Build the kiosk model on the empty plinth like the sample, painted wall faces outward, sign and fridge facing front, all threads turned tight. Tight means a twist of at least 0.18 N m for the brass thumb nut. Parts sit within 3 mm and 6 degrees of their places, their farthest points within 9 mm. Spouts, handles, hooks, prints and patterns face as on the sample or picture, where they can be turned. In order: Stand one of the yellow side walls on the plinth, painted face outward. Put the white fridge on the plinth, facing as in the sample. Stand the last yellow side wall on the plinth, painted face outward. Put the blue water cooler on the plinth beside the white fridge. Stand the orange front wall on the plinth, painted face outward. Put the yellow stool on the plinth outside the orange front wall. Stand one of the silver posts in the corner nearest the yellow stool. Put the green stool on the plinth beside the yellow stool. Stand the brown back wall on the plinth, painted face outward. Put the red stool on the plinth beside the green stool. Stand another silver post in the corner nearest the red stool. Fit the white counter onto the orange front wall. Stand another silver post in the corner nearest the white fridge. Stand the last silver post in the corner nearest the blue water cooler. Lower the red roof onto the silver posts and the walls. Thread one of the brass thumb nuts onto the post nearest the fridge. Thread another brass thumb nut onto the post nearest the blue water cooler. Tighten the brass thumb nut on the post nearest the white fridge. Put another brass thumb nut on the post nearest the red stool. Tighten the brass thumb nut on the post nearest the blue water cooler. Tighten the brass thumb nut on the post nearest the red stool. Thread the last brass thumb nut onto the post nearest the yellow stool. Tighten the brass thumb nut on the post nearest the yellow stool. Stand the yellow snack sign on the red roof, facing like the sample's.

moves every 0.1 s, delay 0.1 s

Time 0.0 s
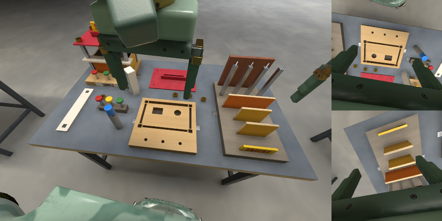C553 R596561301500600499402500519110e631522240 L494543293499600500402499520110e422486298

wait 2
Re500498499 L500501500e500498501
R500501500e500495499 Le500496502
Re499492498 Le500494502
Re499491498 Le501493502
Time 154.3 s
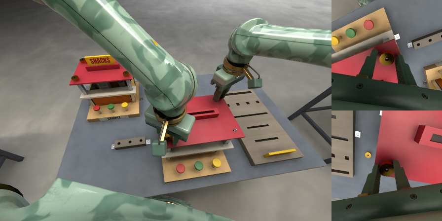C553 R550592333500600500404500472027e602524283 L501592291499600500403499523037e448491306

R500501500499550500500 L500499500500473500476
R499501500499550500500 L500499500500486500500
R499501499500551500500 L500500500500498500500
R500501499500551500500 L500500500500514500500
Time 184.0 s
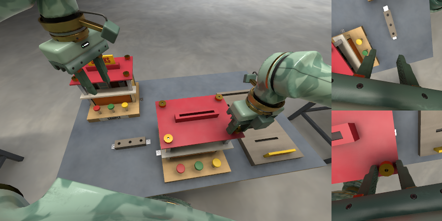C553 R555592298500600499591500541037e619548266 L455560315499600499458499409042e388528301

R500500499500454500500
R500499499500466500500
R500499500500481500500
hold
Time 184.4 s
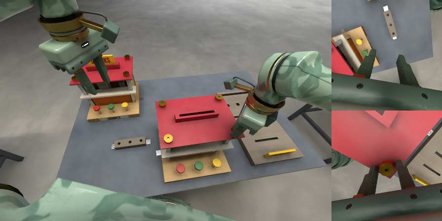C553 R555592298500600499551501586037e619552266 L455560315499600500458499409042e388528301

hold
hold
R499500499500501500475
R499500499500503500500
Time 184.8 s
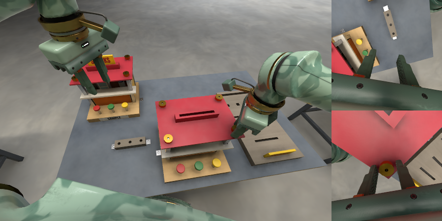C553 R555592298500600499550501587027e619552266 L455560315499600500459499409042e388528301

R500499500501515500500
R500499500501529500500
R500500500500543500500
R500500500500553500500e503489500
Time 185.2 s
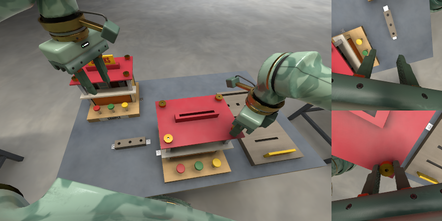C553 R555592298500600499586501551027e619548266 L455560315499600500459499409042e388528301

R500500499500557500500
R500500499500557500500
R500500499500556500500
R500501499500556500500
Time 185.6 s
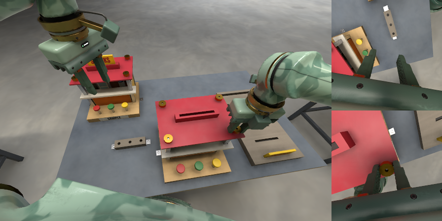C553 R555592298500600500598500478027e620542266 L455560315499600500459499409042e388527301

R500501499500557500500
R501501499500557500500
R500501499500557500500
R500501499499556500500
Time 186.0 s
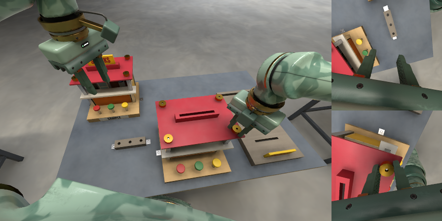C553 R555592298500600500536500407027e620535266 L455560315499600500458499409042e388528301

R500501500499556500500
R500501499500557500500
R500501499500557500500
R500501499499557500500
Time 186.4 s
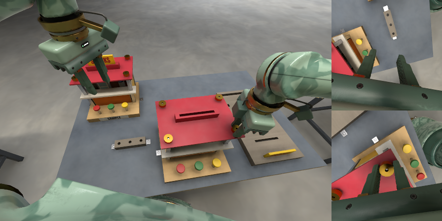C553 R555592298500600499452500412027e620529266 L455560315499600500458499409042e388527301

R500501499499556500500
R500501499500556500500
R500501499500557500500
R500501499500556500500
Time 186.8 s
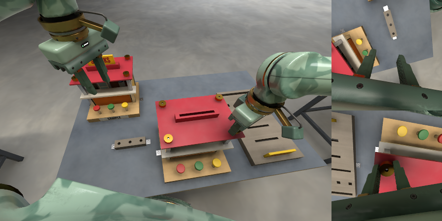C553 R555592298500600499402500480027e619523266 L455560315499600500458499409042e388527301

R500501499500557501500
R500501499500555501500
R500501499500546500500
R500501499499534500500e498496501
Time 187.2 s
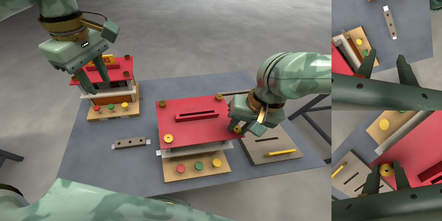C553 R555592298500600500411500546027e617517266 L455560315499600500458499409042e388527301

R500501500500518500500
R500501500500506500500
hold
hold
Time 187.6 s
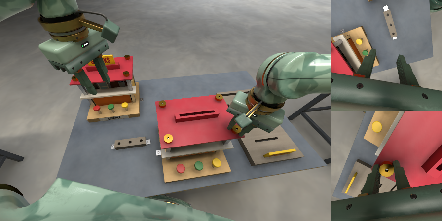C553 R555592298500600499421500561027e617517266 L455560315500600500458499409042e388528301

R500500499500500500511
R500500499500497500500
R500499500500485500500
R500499500500471500500
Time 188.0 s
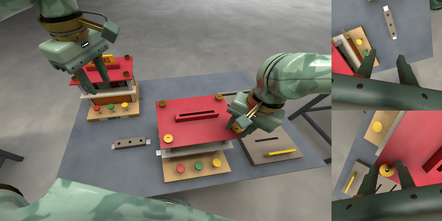C553 R555592298500600499412500548038e617517266 L455560315499600500459499409042e388528301

R500499500500457500500
R500500500500448500500
R500500499500444500500
R500500499500443500500
